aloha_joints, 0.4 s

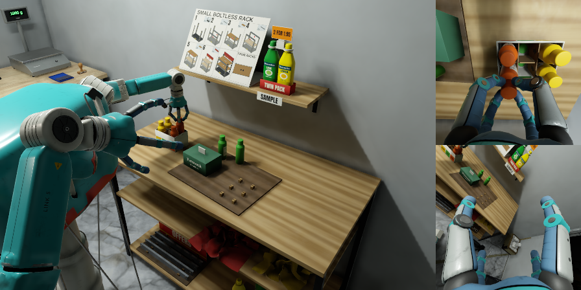R joints 69 40 -18 127 82 -78 110, 373 -32 560, 31 83 -46, 94 -33 4, 126, tips 0 -73 123, 72 0 123, 0 72 123, -72 0 123. L joints -36 60 46 70 67 -90 -27, 72 788 151, 2 0 -100, -93 -38 -1, 20, tips 0 16 122, 15 0 123, 0 -17 122, -18 0 122. Torso joints 562. Base. Camera 675 -564 905, -25 81 -52, 96 28 -1
[-0.624, 1.044, 0.804, 1.230, 1.178, -1.577, -0.466, 0.16, 0.000, 0.016, 0.122, 0.015, 0.000, 0.123, 0.000, -0.017, 0.122, -0.018, 0.000, 0.122, 1.199, 0.697, -0.314, 2.219, 1.437, -1.353, 1.929, 1.00, 0.000, -0.073, 0.123, 0.072, 0.000, 0.123, 0.000, 0.072, 0.123, -0.072, 0.000, 0.123, 0.562, 0.000, 0.000, 0.000]

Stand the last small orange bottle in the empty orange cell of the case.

[-0.577, 1.015, 0.744, 1.181, 1.146, -1.519, -0.491, 0.04, 0.000, 0.001, 0.114, -0.009, 0.001, 0.108, -0.002, 0.005, 0.109, 0.005, 0.001, 0.108, 1.198, 0.698, -0.313, 2.219, 1.437, -1.353, 1.928, 1.00, 0.000, -0.073, 0.123, 0.072, 0.000, 0.123, 0.000, 0.072, 0.123, -0.072, 0.000, 0.123, 0.562, 0.000, 0.000, 0.000]
